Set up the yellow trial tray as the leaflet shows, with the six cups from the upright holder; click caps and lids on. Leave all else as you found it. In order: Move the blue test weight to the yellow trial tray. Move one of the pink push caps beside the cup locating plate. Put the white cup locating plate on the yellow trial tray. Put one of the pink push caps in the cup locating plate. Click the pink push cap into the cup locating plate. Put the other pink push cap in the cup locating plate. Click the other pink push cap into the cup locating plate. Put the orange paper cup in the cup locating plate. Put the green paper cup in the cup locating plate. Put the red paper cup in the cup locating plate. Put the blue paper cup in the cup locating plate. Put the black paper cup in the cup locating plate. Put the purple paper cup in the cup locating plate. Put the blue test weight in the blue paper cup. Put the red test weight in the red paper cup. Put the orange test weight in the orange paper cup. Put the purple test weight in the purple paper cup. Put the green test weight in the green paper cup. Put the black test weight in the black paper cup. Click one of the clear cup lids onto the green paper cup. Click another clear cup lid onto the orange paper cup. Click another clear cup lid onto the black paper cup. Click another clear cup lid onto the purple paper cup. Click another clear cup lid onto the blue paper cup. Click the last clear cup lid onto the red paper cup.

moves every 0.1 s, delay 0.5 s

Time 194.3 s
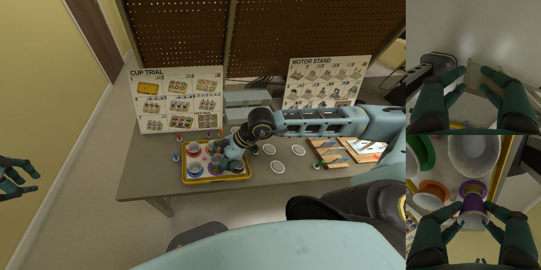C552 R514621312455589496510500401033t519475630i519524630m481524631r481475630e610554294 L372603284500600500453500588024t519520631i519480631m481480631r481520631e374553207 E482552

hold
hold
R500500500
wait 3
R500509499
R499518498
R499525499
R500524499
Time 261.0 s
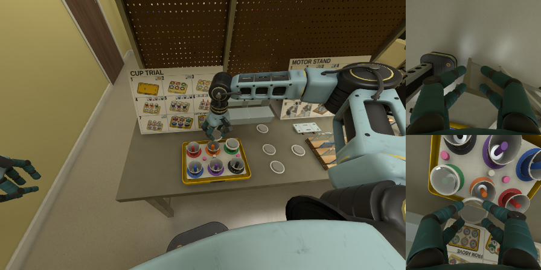C552 R513616340500600501410501456031t519476631i519523631m481523631r481475631e584547315 L372603284500600500453500588024t519520631i519480631m481480631r481520631e374553207 E482552

hold
hold
hold
hold
hold
hold
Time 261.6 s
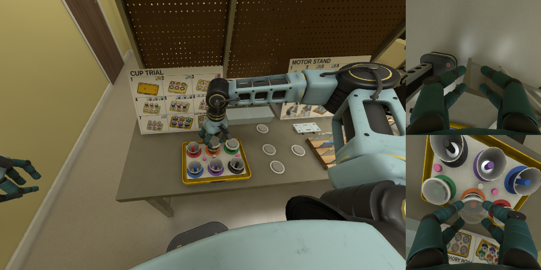C552 R511617334500600499412500453031t519476631i519523631m481523631r481475631e584547316 L372604284500600500453500588024t519520631i519480631m481480631r481520631e374553207 E482552

hold
R502505499
R502510499
R502513499
R501512499
R501511499
R501509499
R501507499
R501506499
R501504499
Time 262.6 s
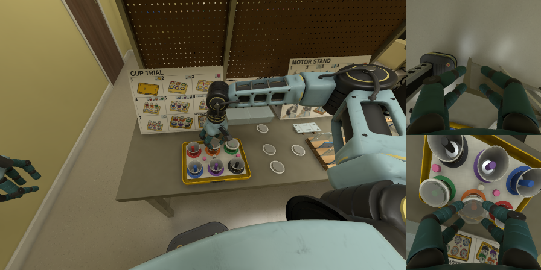C552 R511620334500600499412500453031t519476631i519523631m481523631r481475631e583548316 L372604284500600500453500588024t519520631i519480631m481480631r481520631e374553207 E482552

hold
Rt500506499i500490497m500490497r500511497
R501502499500500500500t500507498i500488496m500489496r500512496
Rt499508498i500487496m500487496r500513496
hold
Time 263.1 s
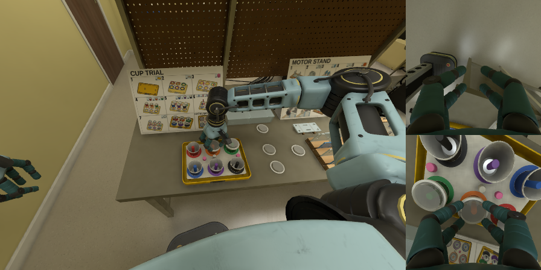C552 R511624334500600500412500453031t519476631i519523631m481523631r481475631e583550316 L372604284500600500453500588024t519520631i519480631m481480631r481520631e374553207 E482552

R501505499
R501507500
R502509500
R502510500
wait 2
R502505499
R502502499
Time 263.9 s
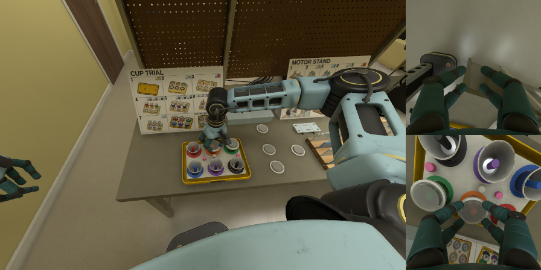C552 R511624334500600500412500453031t519476631i519523631m481523631r481475631e583550317 L372604284500600500453500588024t519520631i519480631m481480631r481520631e374553208 E482552

R502501499
hold
hold
R502500499m500488496
R502498499t500505499i500492498m500492498r500509498
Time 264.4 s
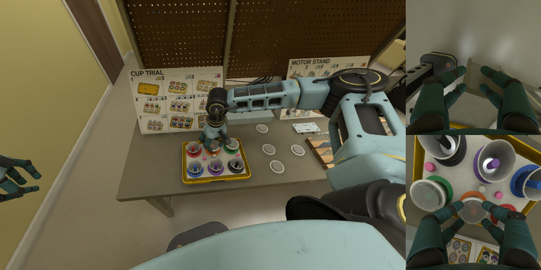C552 R511625334500600500412500453031t519475631i519523631m481523631r481475631e583550317 L372604284500600500453500588024t519520631i519480631m481480631r481520631e374553208 E482552

R501492499t500499500i500501500m500501500r500501500
R502485499t500495500i500507500m500507500r500496500e501490499
R509475500t500494500i500508500m500508500r500495500
R520470501
R538478502i500503500m500503500
R553490503
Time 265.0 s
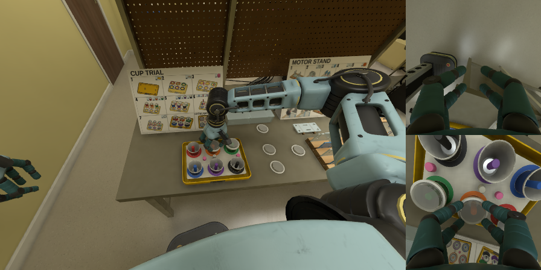C552 R511624334500600500412500453031t519475631i519523631m481523631r481475631e583550316 L372604284500600500453500588024t519520631i519480631m481480631r481520631e374553207 E482552

R564501504
R567507504
R568510504
R568512503
R568512504500500499500
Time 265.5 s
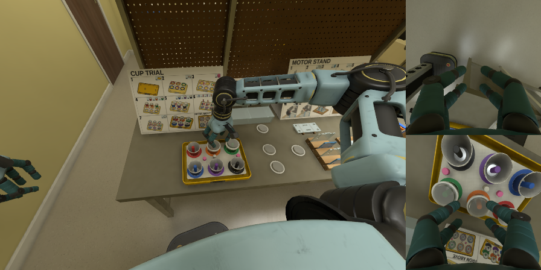C552 R517615334500600500412500453044t519470631i519530631m481530631r481470631e590546312 L372604284500600500453500588024t519520631i519480631m481480631r481520631e374553207 E482552

R568512504
R567512504
R564514503
R552517502
R537518501
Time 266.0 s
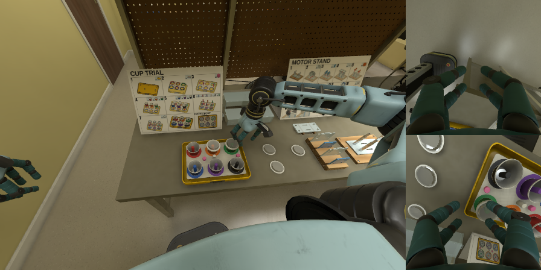C552 R545617336499600500412499453044t519470631i519530631m481530631r481470631e609551295 L372604284500600500453500588024t519520631i519480631m481480631r481520631e374553207 E482552

R521513500
hold
hold
hold
hold
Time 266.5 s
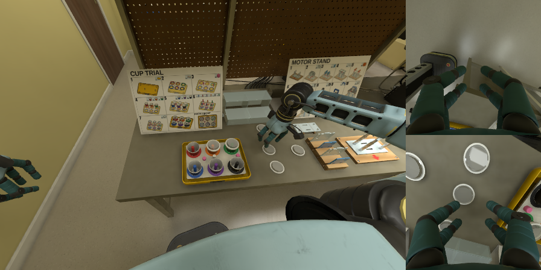C552 R573623338499600500412499453044t519470631i519530631m481530631r481470631e618555278 L372604284500600500453500588024t519520631i519480631m481480631r481520631e374553207 E482552

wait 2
R500508499
R500516498
R501523497
R501525497
R501524497
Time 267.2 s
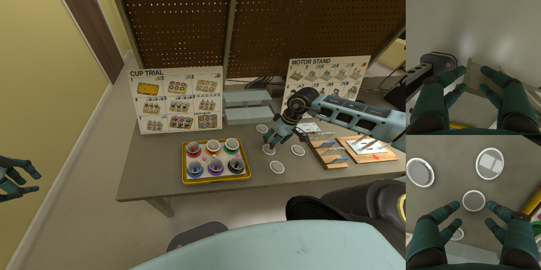C552 R578627338500600500412500453044t519470631i519530631m481530631r481470631e619555276 L372604284500600500453500588024t519520631i519480631m481480631r481520631e374553207 E482552

R500520499
R500513499
hold
hold
hold
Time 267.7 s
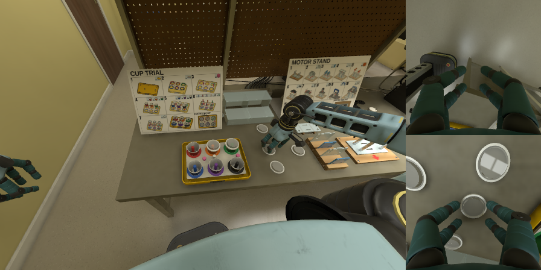C552 R578636338500600500412500453044t519470631i519530631m481530631r481470631e618555278 L372604284500600500453500588024t519520631i519480631m481480631r481520631e374553207 E482552

Rt500504500i500495500m500496500r500505500
hold
Rt500504500m500496500
Rt500504500i500495500m500496500r500504500
Rt500504500i500495500m500496500r500504500
Rt500504500m500496500r500505500
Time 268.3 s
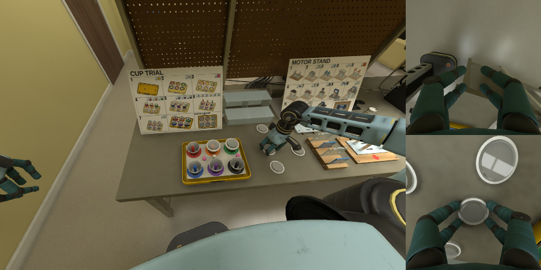C552 R578639338500600500412500453044t519470631i519530631m481530631r481470631e618556279 L372604284500600500453500588024t519520631i519480631m481480631r481520631e374553207 E482552

Rt500501500i500497499r500503499
Rt500504499i500492498m500492498r500508498
Rt500508498i500487496m500488496r500513496
Ri500486496m500487496r500514496
R501500499
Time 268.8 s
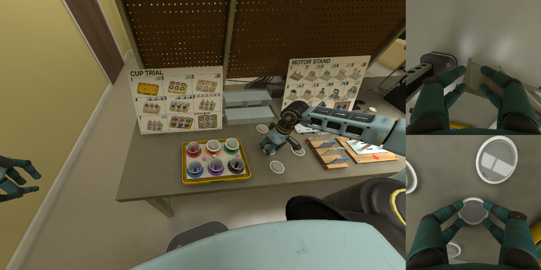C552 R578639338500600500412500453031t519476631i519524631m481525631r481475631e618556279 L372604284500600500453500588024t519520631i519480631m481480631r481520631e374553207 E482552

R501496499
R500491499
R494482496
R487476491
R472473484
R459474477
R451475473
R448477471
R448477470
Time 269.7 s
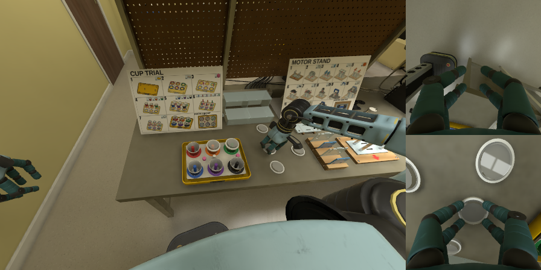C552 R577636337500600500412500453030t519477631i519523631m481524631r481476631e618555278 L372604284500600500453500588024t519520631i519480631m481480631r481520631e374553207 E482552

R447478469
R448479469e483491532 Le500501500
R449482471e479488536
R459490476e479488532
R471499482
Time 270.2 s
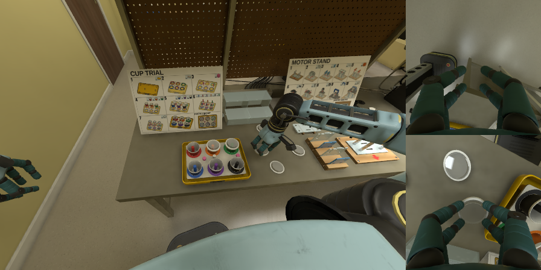C552 R560625328501600501412501453030t519477631i519523631m481524631r481476631e618555280 L372604284500600500453500588024t519520631i519480631m481480631r481520631e374553207 E482552

R484503489
hold
hold
hold
hold
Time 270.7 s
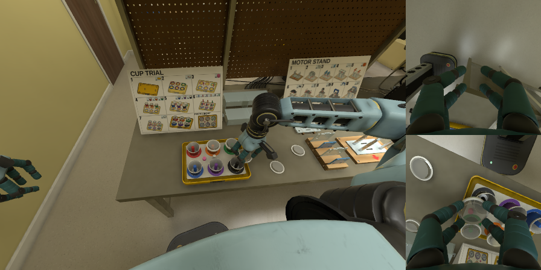C552 R538617316501600501412501453030t519477631i519523631m481524631r481476631e610551293 L372604284500600500453500588024t519520631i519480631m481480631r481520631e374554207 E482552

hold
hold
hold
hold
hold
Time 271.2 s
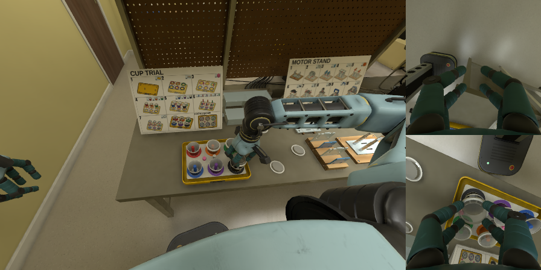C552 R534617313500600500412500453030t519477631i519523631m481524631r481476631e608550297 L372604284500600500453500588024t519520631i519480631m481480631r481520631e374553207 E482552

hold
R500505499
R500510499
R501513499
R501513499
R501511499
R501508499
R501507499
R500506499
R500504499
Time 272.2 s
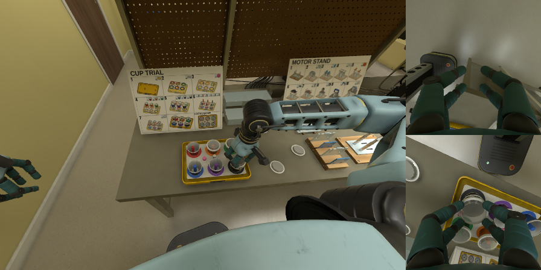C552 R534620313500600500412500453030t519477631i519523631m481524631r481476631e607551297 L372603284500600500453500588024t519520631i519480631m481480631r481520631e374554207 E482552

hold
hold
R501505499
R501507499
R501509499
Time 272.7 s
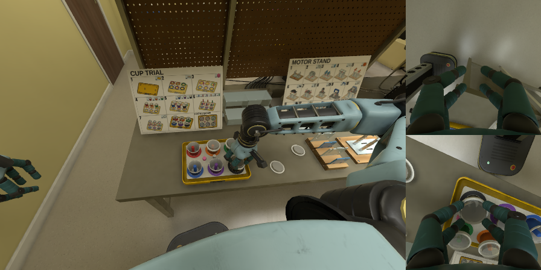C552 R534624313500600500412500453030t519477631i519523631m481524631r481476631e607552298 L372603284500600500453500588024t519520631i519480631m481480631r481520631e374554207 E482552

R501510499
hold
Rt499505499i500492498m500493498r500509498
R502506500
R502502500
R502501500
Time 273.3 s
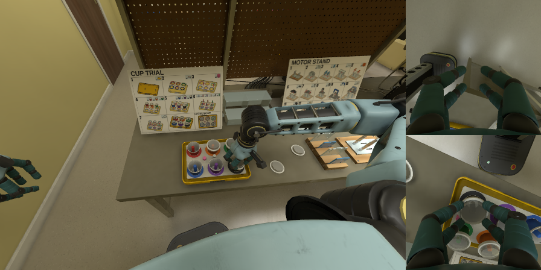C552 R534625314500600500412500453030t519476631i519523631m481523631r481475631e607552299 L372604284500600500453500588024t519520631i519480631m481480631r481520631e374554208 E482552

hold
R501501499t500506499i500489498m500490498r500511498
Rt500507498i500488497m500489497r500512497
Rt499508498i500486497m500487497r500514497
Ri500487496r500514496
R501501499t499504499i500491498m500492498r500509498
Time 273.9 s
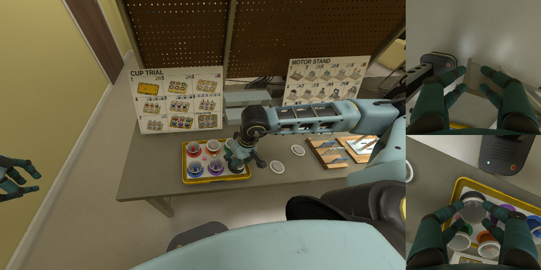C552 R534624314500600500412500453030t519476631i519523630m481524630r481476631e607552298 L372604284500600500453500588024t519520631i519480631m481480631r481520631e374554208 E482552

R501499499t499498500i500500499m500500499r500501500
R501493499t500494500i500506500m500506500r500495500
R502485500t500493500i500507500m500507500r500494500
R509480502501498500500r500494500
R519479504500497500500t500498500r500497500
R537488510500494500500m500501500
R551497515500492500500
R561505518500489500500
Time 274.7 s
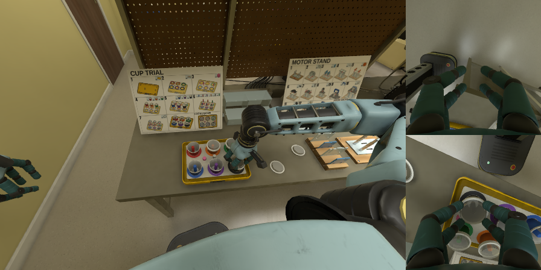C552 R534623313500600500412500453036t519473631i519526631m481526631r481474631e607552297 L372603284500600500453500588024t519520631i519480631m481480631r481520631e374554207 E482552

R565508518500488500500
R565509518500486499500e515511454
R565509518501486499500
R565509519501485499500
R565510519501485499500
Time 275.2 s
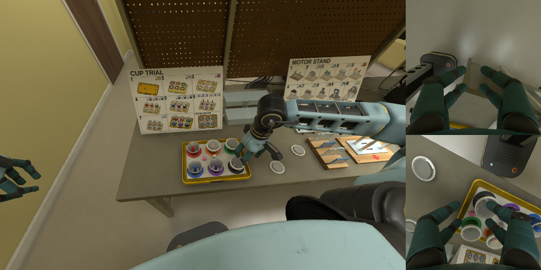C552 R545617317499600500415500448044t519470631i519530631m481530631r481470631e615553286 L372604284500600500453500588024t519520631i519480631m481480631r481520631e374553207 E482552

R565510519500485499500
R565509519500486498500e501504489
R565509518501488498500
R563509518501489499500
R554507515501492499500
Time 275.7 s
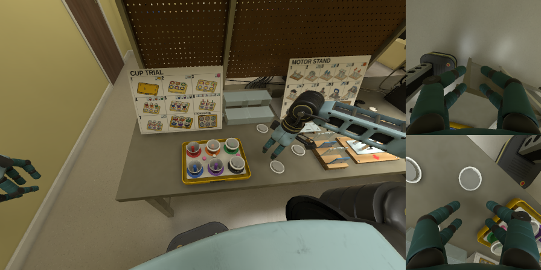C552 R573621325498600500427499431044t519470631i519530631m481530631r481470631e622557266 L372603284500600500453500588024t519520631i519480631m481480631r481520631e374554208 E482552

R541505512501494499500
R524503506
hold
hold
hold
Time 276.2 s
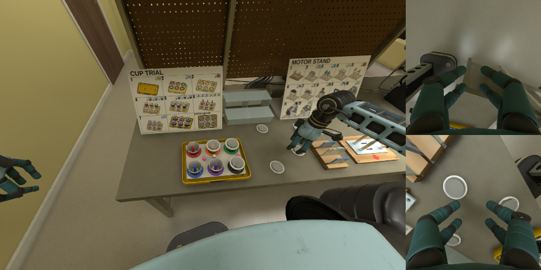C552 R601625333498600500443499418044t519470631i519530631m481530631r481470631e622558261 L372603284500600500453500588024t519520631i519480631m481480631r481520631e374554208 E482552

R500499500
hold
hold
hold
R500508499
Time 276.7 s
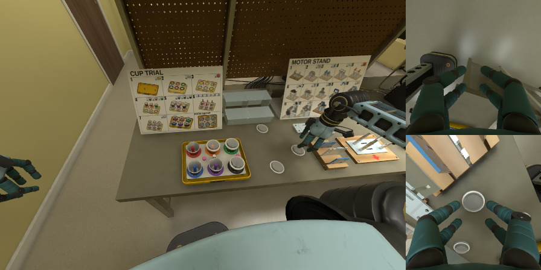C552 R612627337499600500447500415044t519470631i519530631m481530631r481470631e622558262 L372603284500600500453500588024t519520631i519480631m481480631r481520631e374554208 E482552

R500516499
R500523499500500499500
R500525499
R500524499e499502505
R500520499
R500512499
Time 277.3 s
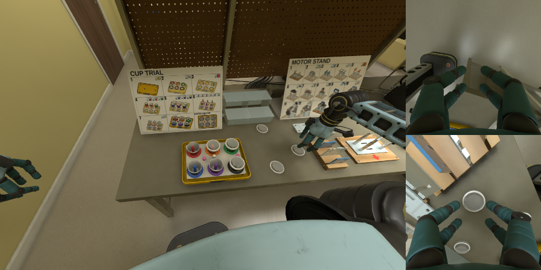C552 R612627337499600500447500415044t519470631i519530631m481530631r481470631e622558262 L372603284500600500453500588024t519520631i519480631m481480631r481520631e374554208 E482552

hold
hold
hold
hold
Rt500504500i500495500m500496500r500505500
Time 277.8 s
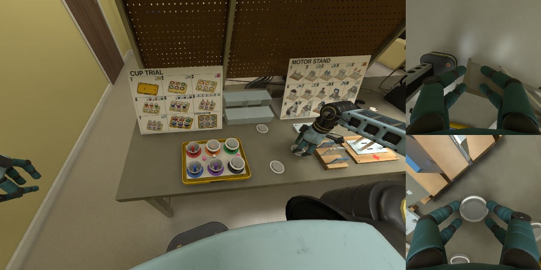C552 R612638337500600500447500415044t519470631i519530631m481530631r481470631e622558265 L372603284500600500453500588024t519520631i519480631m481480631r481520631e374554207 E482552

hold
Rt500504500m500496500r500505500
Rt500504500i500496500m500496500r500505500
Rt500504500i500496500m500496500r500505500
Rt500504500i500496500m500496500
Rt500501500
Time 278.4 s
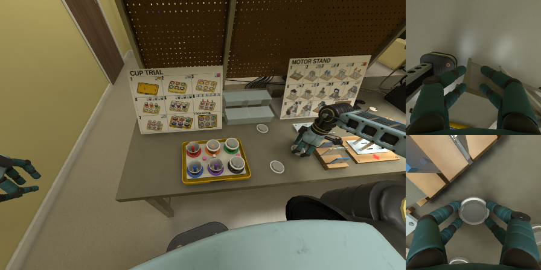C552 R612639337500600500447500415040t519472631i519528631m481529631r481472631e622558265 L372603284500600500453500588024t519520631i519480631m481480631r481520631e374554208 E482552

Rt500504499i500492498m500493498r500508498
Rt500508498i500487497m500488497r500513496
Ri500487496m500487496r500514495
R500498499r500514496
R500494499
R495486498
R486478495500501500500
R471475491
R455477487500502500500
R443481485500502500500e500501499
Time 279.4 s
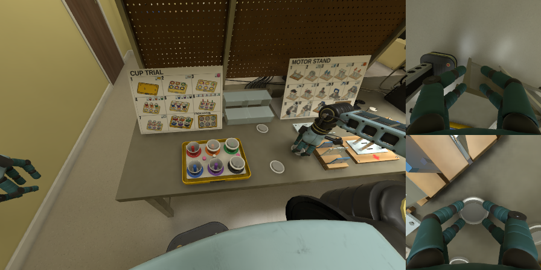C552 R612639337500600500447500415031t519477631i519524631m481524631r481476631e622558265 L372603284500600500453500588024t519520631i519480631m481480631r481520631e374554208 E482552

R437483483499503501500e499501506
R435484483499503501500e498500513
R435485482499504501500e497497519
R435485482500504501500e495495525
R435485482500504501500e493494531
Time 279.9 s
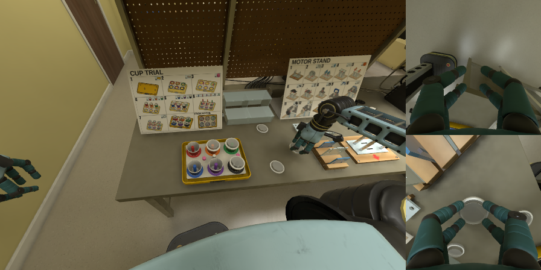C552 R603630335501600501446501416031t519477631i519524631m481524631r481476631e622557262 L372603284500600500453500588024t519520631i519480631m481480631r481520631e374554208 E482552

R435484482499503501500
R435484482499503501500
R435484482499504501500
R436485482499504501500
R435485482500504501500e466481554
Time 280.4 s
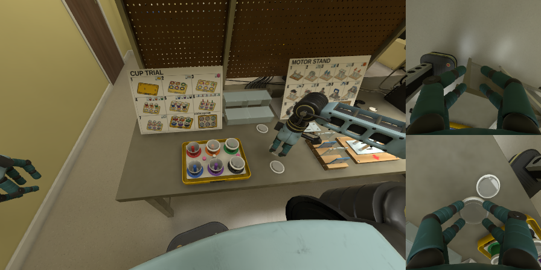C552 R575623328501600501442501419031t519477631i519524631m481524631r481476631e621557268 L372603284500600500453500588024t519520631i519480631m481480631r481520631e374554208 E482552

R435485482500503501500
R436489482500503501500
R436495482
R445504484499502502500
R461514488
